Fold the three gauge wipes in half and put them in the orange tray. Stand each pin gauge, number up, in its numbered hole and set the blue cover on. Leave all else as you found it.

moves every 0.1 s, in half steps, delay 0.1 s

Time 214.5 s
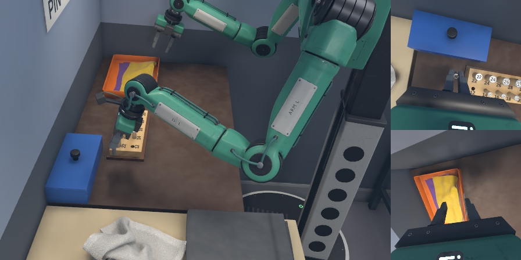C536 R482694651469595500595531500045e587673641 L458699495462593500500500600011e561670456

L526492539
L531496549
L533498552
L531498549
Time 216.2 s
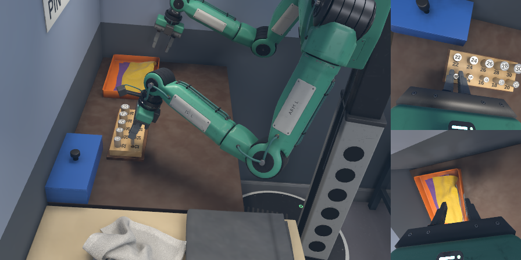C536 R482694651469595500595531500045e587673641 L469705514462593500500500600011e566675465

L504506498
L502508500
L502506500
L502506500
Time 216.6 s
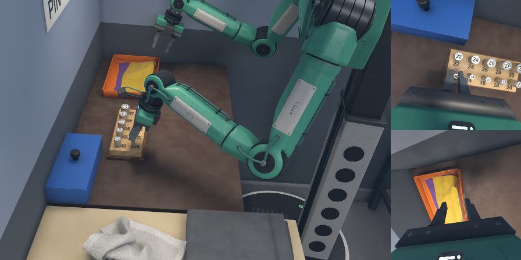C536 R482694651469595500595531500045e587673641 L469707514462593500500500600011e567675465

L502508500
L502508500
L502508498
L502510498
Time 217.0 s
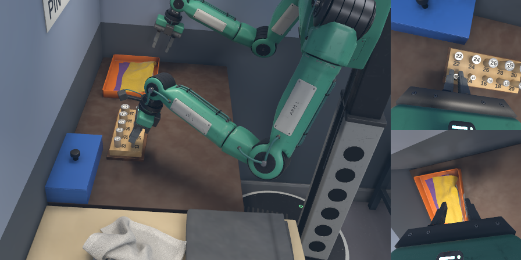C536 R482694651469595500595531500045e587673641 L469709514462592500500500600011e567676465

L502510500
L502508500
L502506500
L502504500
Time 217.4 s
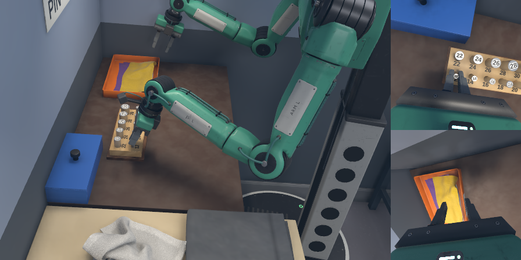C536 R482694651469595500595531500045e587673641 L469711514462592500500500600011e568676465

L502502500
L502502500
L502502500
L502502498
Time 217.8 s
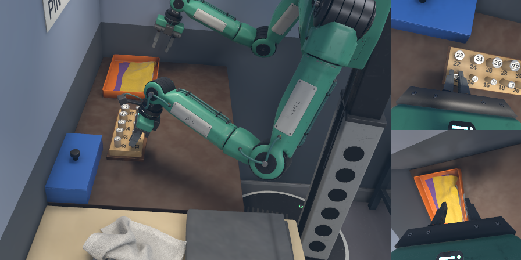C536 R482694651469595500595531500045e587673641 L469712514462592500500500600011e568676465

hold
L502504498
L502506500
L502498500
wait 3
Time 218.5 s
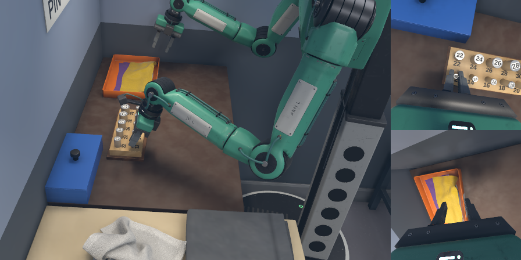C536 R482694651469595500595531500045e587673641 L469712514462593500500500600011e568676465

hold
hold
L502498498500500500510
L502498498500500500508
hold
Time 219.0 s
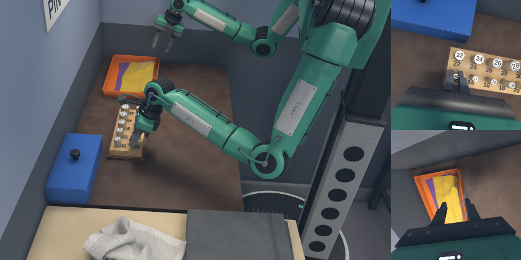C536 R482694651469595500595531500045e587673641 L469712514462592500500500600021e568676465

L500498500
hold
hold
hold
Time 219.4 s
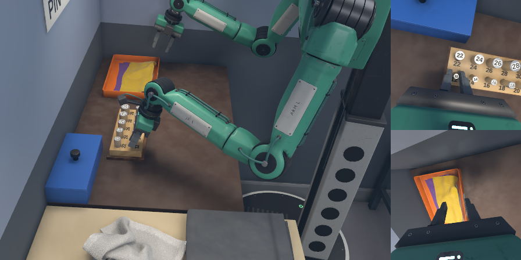C536 R482694651469595500595531500045e587673641 L469712514462593500500500600019e568676465

L502494500
L502486500
L502476500
L502466498500500500503
L497456494
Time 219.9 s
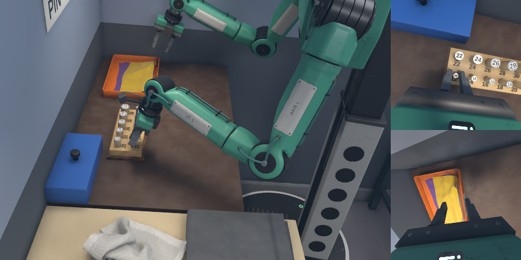C536 R482694651469595500595531500045e587673641 L469709514462592500500500600019e567675465

L487450487500500498505
L476458479
L467470472500500500504
L459480468
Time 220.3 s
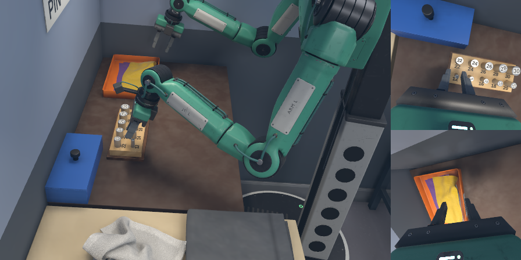C536 R482694651469595500595531500045e587673641 L465700511463593500500500600031e562673464

L453484465500500500504
L452488463
L448488462500500502504
L446490462
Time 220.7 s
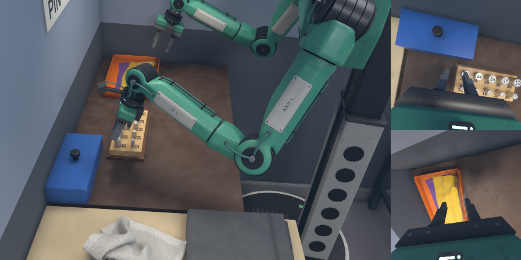C536 R482694651469595500595531500045e587673641 L455697503463593500500500600039e554669462

L446490462500500500504
L446492462
L445494464
L451498467
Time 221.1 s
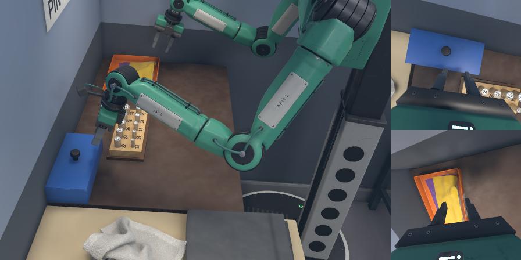C536 R482694651469595500595531500045e587673641 L443696495463593500499500600043e546665461

L455500471
L464506476
L472510483500500502503
L481510488
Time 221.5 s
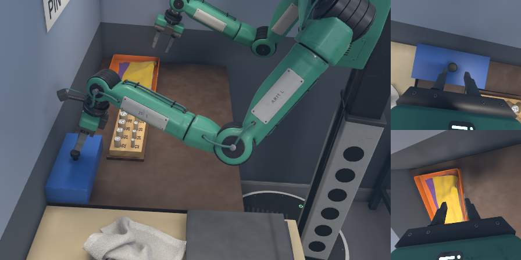C536 R482694651469595500595531500045e587673641 L433697489463593500499500600043e541661462

L491504493
hold
L500498498
hold
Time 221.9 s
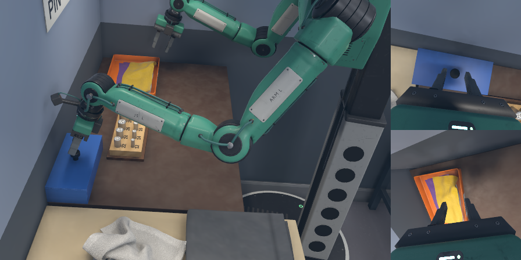C536 R482694651469595500595531500045e587673641 L431698487462593500499500600046e540661462

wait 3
L502500500
L502504500
L502510500
L502514500
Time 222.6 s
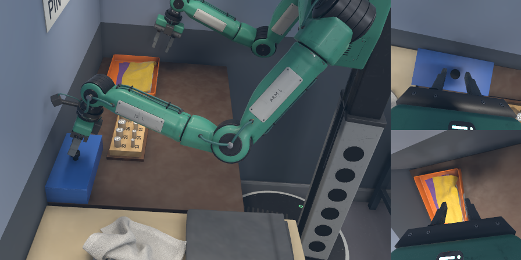C536 R482694651469595500595531500045e587673641 L431700487462593500499500600046e540661462

L504518500
L504518500500502500500
L502516502
L502514502
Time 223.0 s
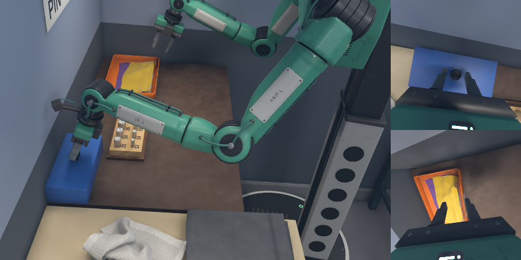C536 R482694651469595500595531500045e587673641 L431704487462593500500500600046e541662463

L502512500
L502508500
L502502500
hold
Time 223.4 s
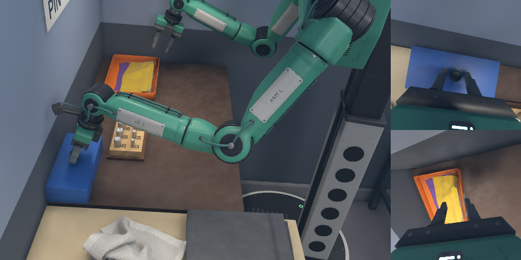C536 R482694651469595500595531500045e587673641 L431706488462593500500500600046e541662463

L502498500500500500467
hold
hold
hold
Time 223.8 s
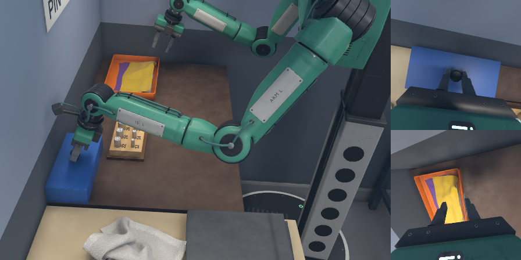C536 R482694651469595500595531500045e587673641 L431706488463593500500500600028e541662463

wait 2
L502494500
L502492500
L502488500
L502482500
L502476498
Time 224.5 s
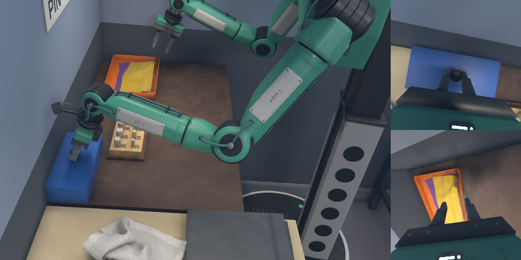C536 R482694651469595500595531500045e587673641 L431704488463593500500500600027e541662463

L504472498502498500500
L504466500
L504464500
L506458501
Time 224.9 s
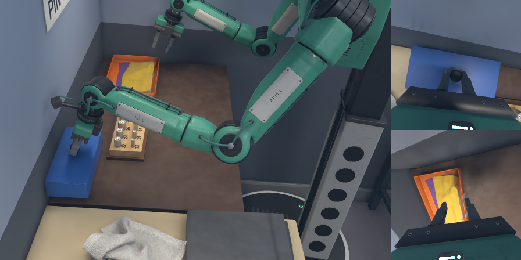C536 R482694651469595500595531500045e587673641 L431699488463593500499499600027e540661462

L508452503
L511448507
L515448514
L516462520
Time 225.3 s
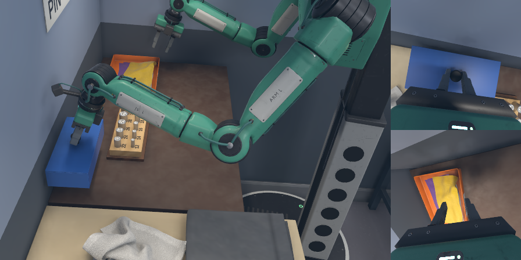C536 R482694650469595500595531500045e587673641 L433689489463593500499499600027e540660461

L520478524
L523490529
L525492531
L526494537
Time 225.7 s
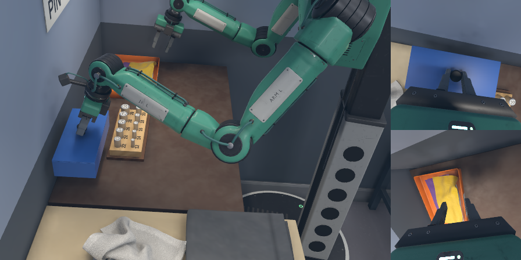C536 R482694651469595500595531500045e587673641 L437686495463593500499499600027e541662463

L530494541
L532494543
L533494546
L533496550
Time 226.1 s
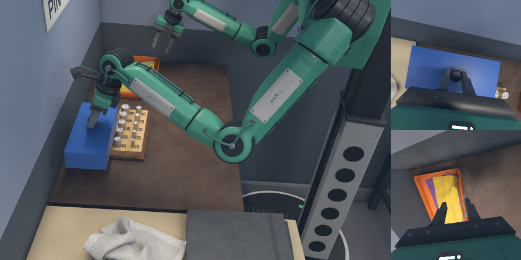C536 R482694651469595500595531500045e587673641 L442685503463593500499499600027e543664465

L535496552
L535496550
L535496552
L535494552
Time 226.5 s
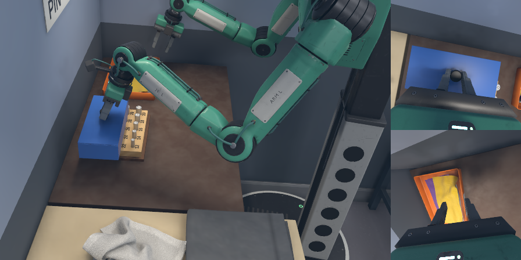C536 R482694651469595500595531500045e587673641 L450685515463593500499499600027e546667471

L535494552
L535496548
L533498546
L530496541e502504518
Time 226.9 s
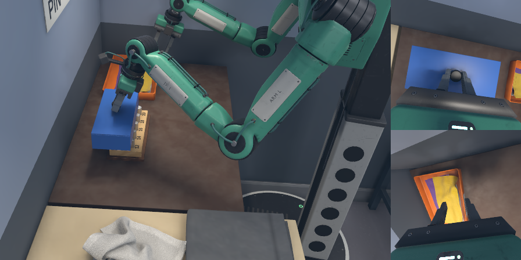C536 R482694651469595500595531500045e587673641 L457685526462593500500499600027e548670477

L526496537
L521498530
L517502526
L516506520
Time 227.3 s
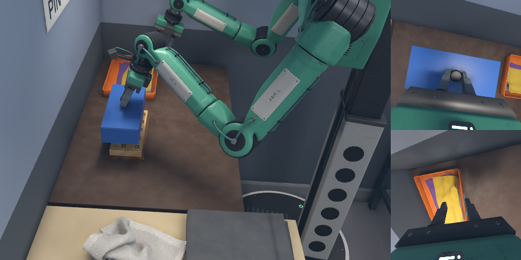C536 R482694651469595500595531500045e587673641 L461685533463593500499499600027e549671480

L514508516
L511508511
L509508509
L507504507
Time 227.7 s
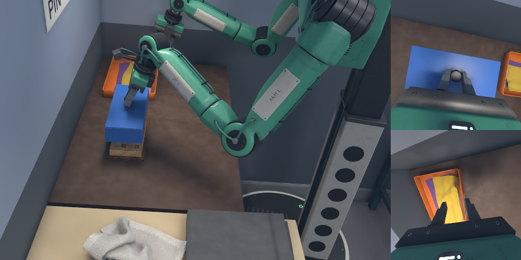C536 R482694651469595500595531500045e587673641 L464688536463593500500499600027e551672481

L506500505
hold
L502498498
hold
hold
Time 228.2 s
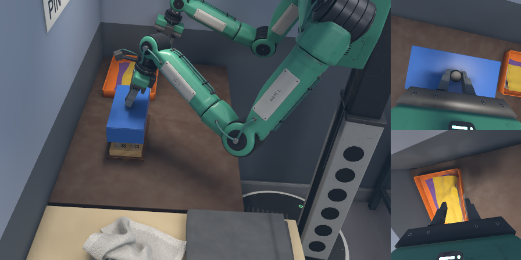C536 R482694651469595500595531500045e587673641 L464688537463593501500499600027e551672482

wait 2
L502498498
L502504498
L502508496
L502508498
L502506498
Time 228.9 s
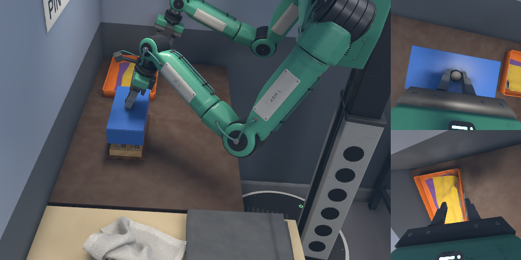C536 R482694651469595500595531500045e587673641 L464690536463593500500499600027e552672481

L502508500
L502508500
L502508500
L502508498
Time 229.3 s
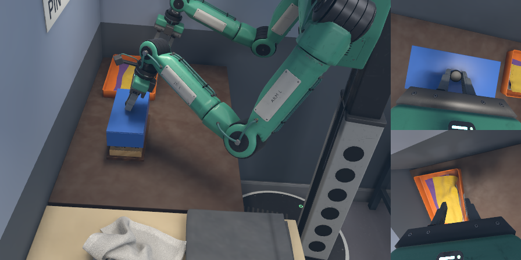C536 R482694651469595500595531500045e587673641 L464692537463593501500499600027e553672481

L504508498
L504508498
L502508500
L502508500
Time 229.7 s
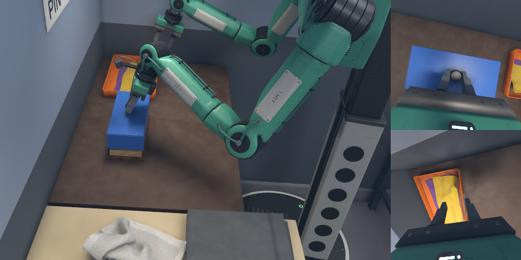C536 R482694651469595500595531500045e587673641 L464695537463593501500499600027e554673481

L502508498
L502508498
L502508498
L502508500
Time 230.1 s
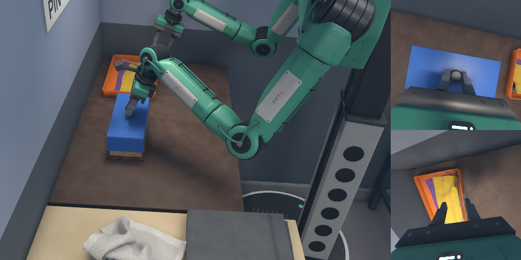C536 R482694651469595500595531500045e587673641 L464697536463593501500499600027e554673481

L502508500
L502506500
L502506498
L502508498
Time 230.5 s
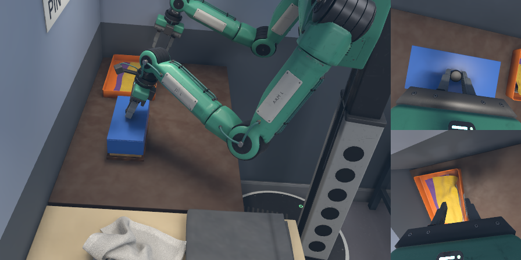C536 R482694651469595500595531500045e587673641 L464700537463593500500499600027e555674481

L502508498
L502506500
L502504500
L504502500
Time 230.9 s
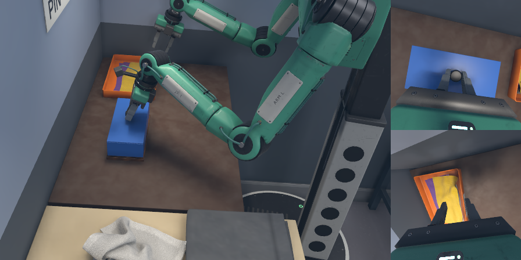C536 R482694651469595500595531500045e587673641 L464702537463593500500499600027e556674481

L504500498
L502500498
hold
L502500500
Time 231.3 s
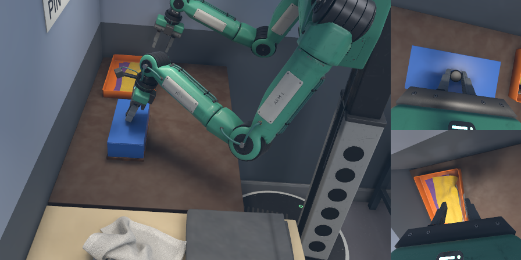C536 R482694651469595500595531500045e587673641 L464703536463593500500500600027e556674481

L502502500
hold
L502504498
hold
L502496498500500500500
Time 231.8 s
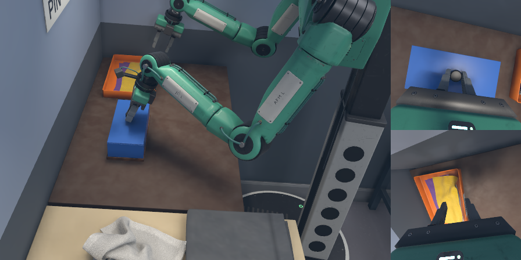C536 R482694651469595500595531500045e587673641 L464703537462593500500500600027e556674481

hold
hold
hold
hold
hold
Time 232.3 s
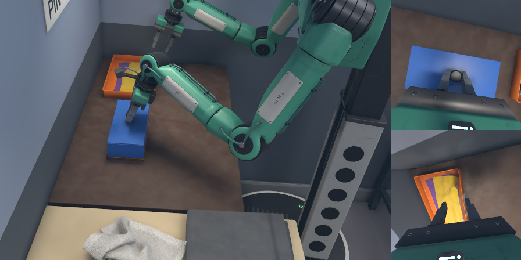C536 R482694651469595500595531500045e587673641 L464703537463593500500500600027e556674481

L502498500502500500500
L502500500
L502502500
hold
L502504500
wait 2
L502498498500500500500
hold
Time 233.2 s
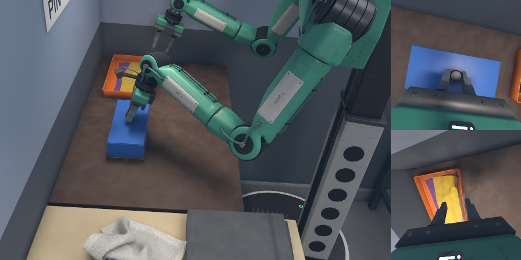C536 R482694651469595500595531500045e587673641 L464703537462593500500500600027e556674481

hold
hold
L502496498
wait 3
L502498500500500500519
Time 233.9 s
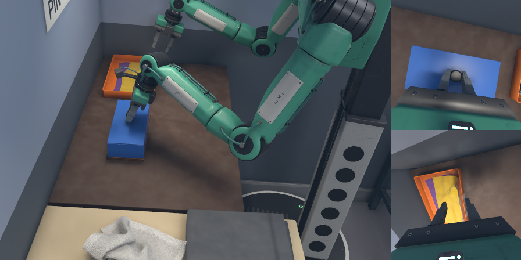C536 R482694651469595500595531500045e587673641 L464703536463593500500500600027e556674481

hold
hold
hold
hold
hold
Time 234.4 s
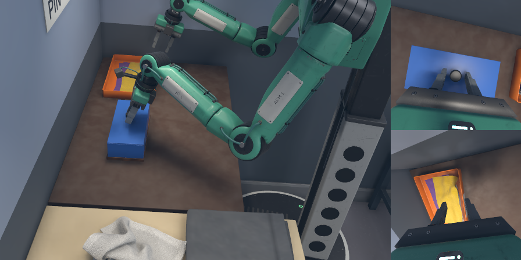C536 R482694651469595500595531500045e587673641 L464703537463593500500500600046e556674481

R502496498500500500503
R504496498500500500508 L502496498502500500505
R506494497 L502486498
R509492495500500502509 L502474498500500500507
R509488491 L504464498
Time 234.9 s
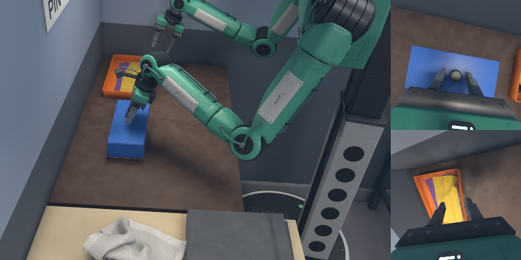C536 R482693650469595500595531500062e587673641 L464701537463593501500499600059e556674481

R511486489500500502508 L506460499500500500507
R513486487500500502500 L508460497
R515486488500500502506 L511464495500500500507
R518484486500500502500 L515468491
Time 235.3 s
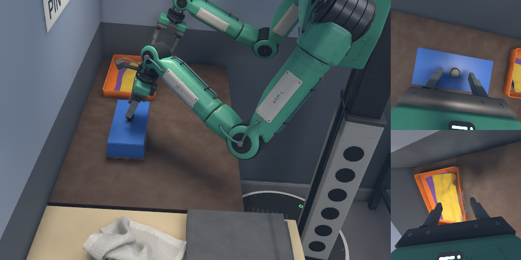C536 R485691648467594500594533500076e589674640 L465693536463593501500499600073e554673481

R518484486500500502506 L517470488500500500507
R518484484500500502500 L522472482
R518484484502500502507 L526472479500500500507
R518486482502500502500 L531474475
